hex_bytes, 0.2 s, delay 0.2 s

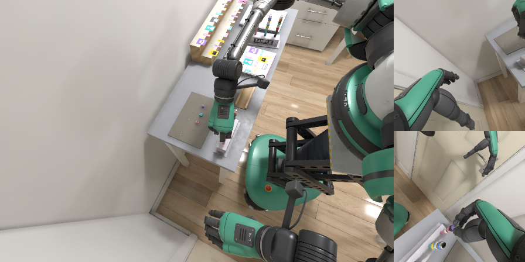R 43 573 235, 0 100 0, -15 0 -99, 3, tips 14 38 125, 24 55 125, 6 56 125, -10 43 56, -22 42 51. L 43 521 -37, 0 100 0, 98 0 -22, 96, tips 15 12 123, 21 -106 124, 4 -106 125, -13 -107 122, -28 -104 102. Base. Camera 1537, -9 92 39, 100 10 0

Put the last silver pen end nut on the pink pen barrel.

8067FE80480D7F7B40FFF800800800800800800800800800800800800800800800800800800800800800000800800800800800800800800800800800800800800800800800800
